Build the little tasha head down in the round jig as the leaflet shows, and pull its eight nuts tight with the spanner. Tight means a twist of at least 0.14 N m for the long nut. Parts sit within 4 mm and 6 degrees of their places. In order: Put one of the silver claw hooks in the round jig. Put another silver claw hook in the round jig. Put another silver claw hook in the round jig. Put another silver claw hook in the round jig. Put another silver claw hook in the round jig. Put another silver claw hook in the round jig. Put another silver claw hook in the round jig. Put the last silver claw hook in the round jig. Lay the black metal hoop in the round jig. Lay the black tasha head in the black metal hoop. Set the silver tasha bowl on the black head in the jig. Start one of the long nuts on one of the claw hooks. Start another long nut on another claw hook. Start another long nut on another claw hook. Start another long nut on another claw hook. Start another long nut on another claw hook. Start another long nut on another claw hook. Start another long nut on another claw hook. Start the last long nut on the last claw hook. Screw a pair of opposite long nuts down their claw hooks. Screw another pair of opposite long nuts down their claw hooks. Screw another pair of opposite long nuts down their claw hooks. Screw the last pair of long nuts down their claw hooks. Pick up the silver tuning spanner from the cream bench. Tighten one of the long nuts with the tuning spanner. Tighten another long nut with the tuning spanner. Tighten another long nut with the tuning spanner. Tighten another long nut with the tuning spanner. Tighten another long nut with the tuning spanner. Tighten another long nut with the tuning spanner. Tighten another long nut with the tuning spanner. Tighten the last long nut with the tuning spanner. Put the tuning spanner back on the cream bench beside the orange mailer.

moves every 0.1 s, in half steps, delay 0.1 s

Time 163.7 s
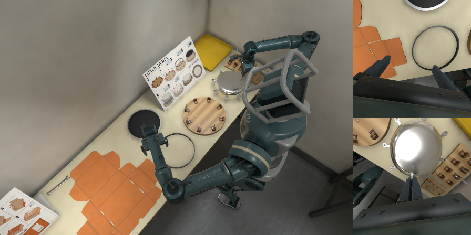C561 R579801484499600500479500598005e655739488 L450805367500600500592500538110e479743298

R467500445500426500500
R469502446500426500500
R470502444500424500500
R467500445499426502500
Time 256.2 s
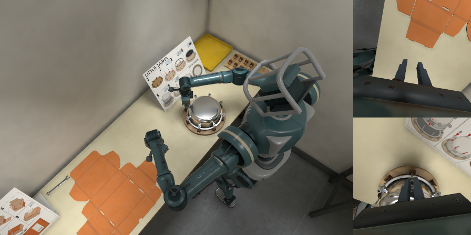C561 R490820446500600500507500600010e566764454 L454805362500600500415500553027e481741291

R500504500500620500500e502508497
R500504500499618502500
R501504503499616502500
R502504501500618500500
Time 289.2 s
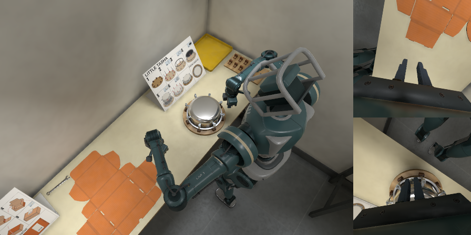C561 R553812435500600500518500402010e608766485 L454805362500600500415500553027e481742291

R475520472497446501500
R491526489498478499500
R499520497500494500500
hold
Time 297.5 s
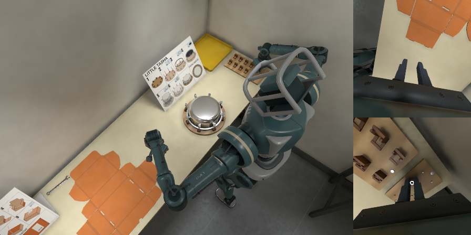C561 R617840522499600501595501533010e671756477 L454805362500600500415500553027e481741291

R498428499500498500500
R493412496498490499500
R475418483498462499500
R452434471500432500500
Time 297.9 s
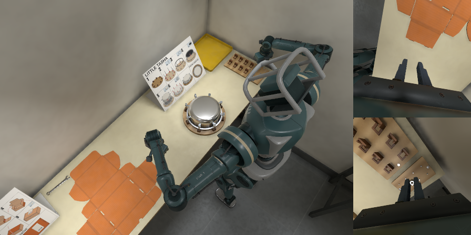C561 R616824521499600501592500539010e674752476 L454805362500600500415500553027e481741291

R436460460500410500500
R427484454499396497500
R423492454499392497500
R423494454500390500500e458514523
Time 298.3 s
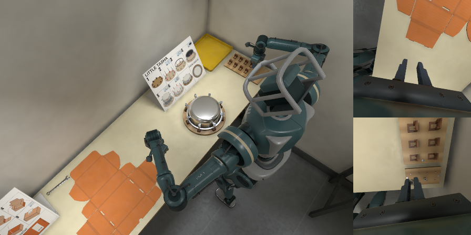C561 R601816512500600501544499590010e671753479 L454805362500600500415500553027e481741291

R424494452500390500500e453510524
R424494452498392499500
R422494451498390499500
R422494451500390500500
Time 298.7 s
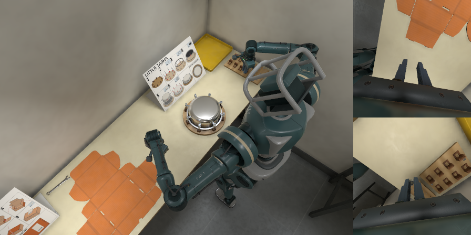C561 R584814501500600500462500593010e660756484 L454805362500600500415500553027e481741291

R424494452500390500500
R424494452500390500500
R424494452500390500500e425504515
R423496454499390502500e425498512
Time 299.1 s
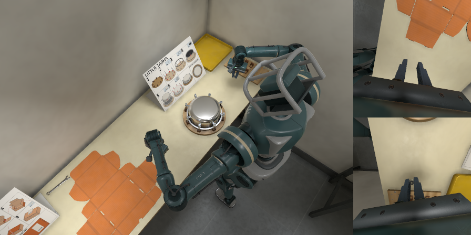C561 R567813490500600501405500532010e645760488 L454805362500600500415500553027e481741291

R423498454497390501500
R424498452500392500500
R424498452500392500500
R424500452500390500500
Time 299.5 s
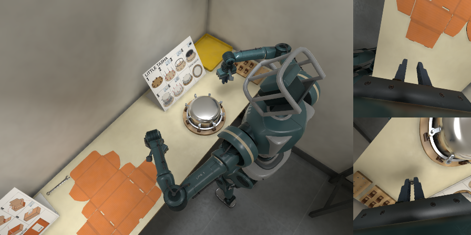C561 R550812479500600500413500451010e627760490 L454805362500600500415500553027e481741291

R424500452499390502500
R425502453499392502500
R434506459499406502500
R447514467500424500500
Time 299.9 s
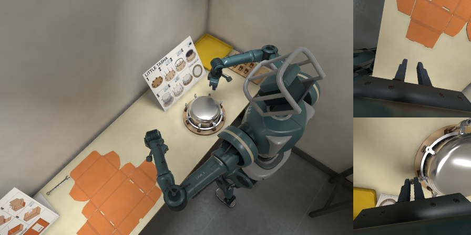C561 R533813469500600500477500403010e609760487 L454805362500600500415500553027e481741291

R469524482502454501500
R490528493501484503500e491504496
R500518500
R502504501
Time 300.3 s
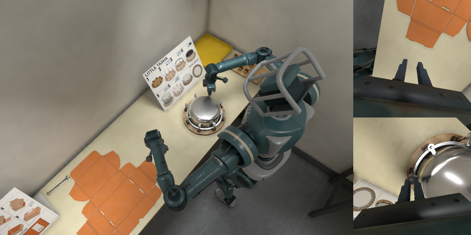C561 R528818465499600500505501400010e601761485 L454805362500600500415500553027e481742291

hold
hold
R502508501499500497500
R503516502
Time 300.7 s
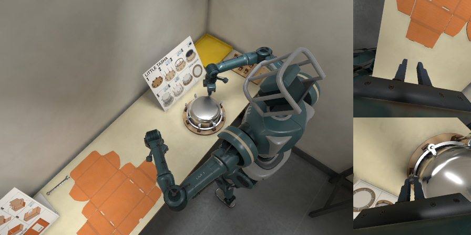C561 R528818465499600500505500400010e601761485 L454805362500600500415500553027e481742291

R502518501
R500514500500508500500
R500508500500550500500
R500508500500594500500
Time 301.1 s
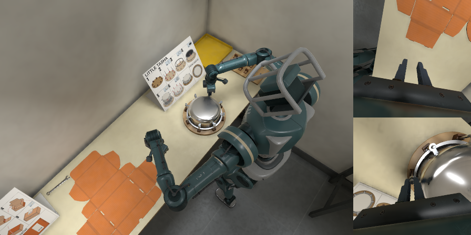C561 R528820465500600500497500400010e601762484 L454805362500600500415500553027e481742291

R500508500502612501500
R501508498503616499500
R501508498501618498500
R500508500500618500500
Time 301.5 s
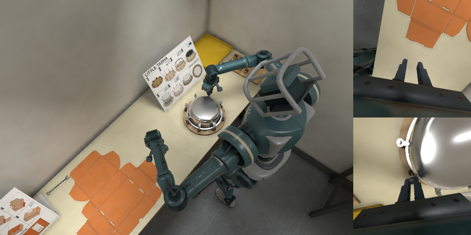C561 R528820465500600501424500435010e601765483 L454805362500600500415500553027e481742291

R500508500500618500500
R499508497500620500500e500518493
R498508499501618498500
R498508499501616498500
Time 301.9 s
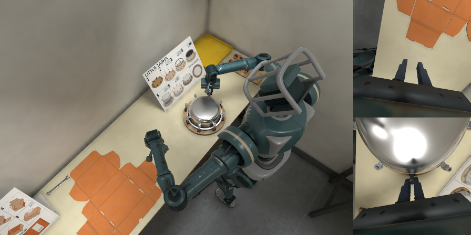C561 R528820465500600500402500519010e602769482 L454805362500600500415500553027e481742291

R500508500502618501500
R500508500502618501500
R500508500500618500500
R500506500500620500500
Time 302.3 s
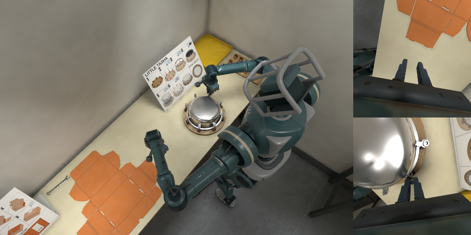C561 R528820465500600500453500588010e601774480 L454805362500600500415500553027e481742291

R500506500502620501500
R500506500502618501500e499522487
R499506502500618500500
R499506502500618500500e501508496
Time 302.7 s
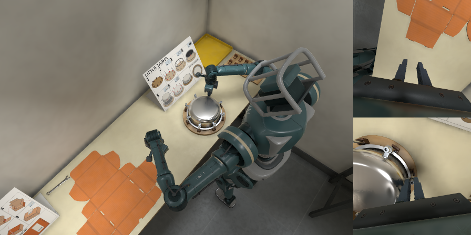C561 R528820465500600500540500592010e601779477 L454805362500600500415500553027e481742291

R502506501502618501500
R502506501502618501500e503502499
R502506501502616501500e502494504
R502506501500616500500e502498501
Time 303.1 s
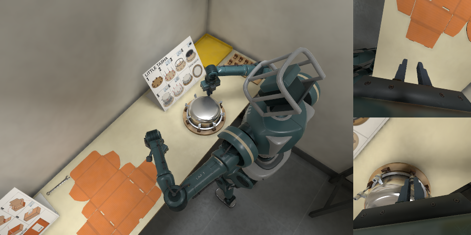C561 R528821466500600500596500527010e601781476 L454805362500600500415500553027e481742291

R502504501500618500500e501504498
R502504501500618500500e499504497
R502504501502618501500
R500504500503610499500
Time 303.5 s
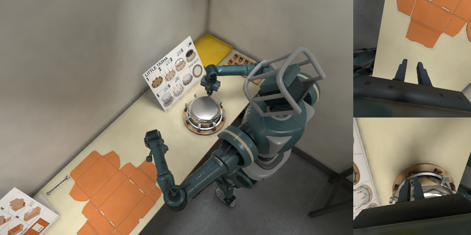C561 R528821466500600500582500442010e601780476 L454805362500600500415500553027e481741291

R500504500501570498500
hold
hold
hold
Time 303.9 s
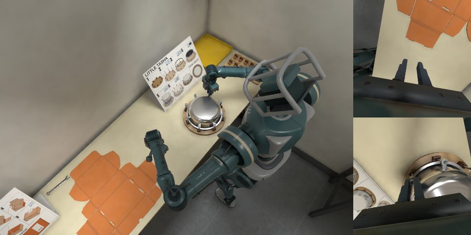C561 R528821465501600500551500414010e601784473 L454805362500600500415500553027e481741291

R502504501500502500510
R502504501500502500508
hold
hold
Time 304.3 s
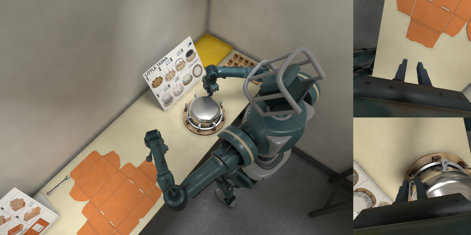C561 R528821466501600500551500414018e601784473 L454805362500600500415500553027e481741291

hold
hold
R505480503e504488512
R518466509500498500500
R553476528500496500500
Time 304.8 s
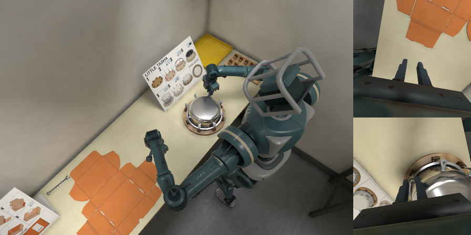C561 R529818466500600500551500414018e601783474 L454805362500600500415500553027e481742291

R589492547500496500500
R608504557500496500500
R612508559500496500500
R612508559500496500500e620482515
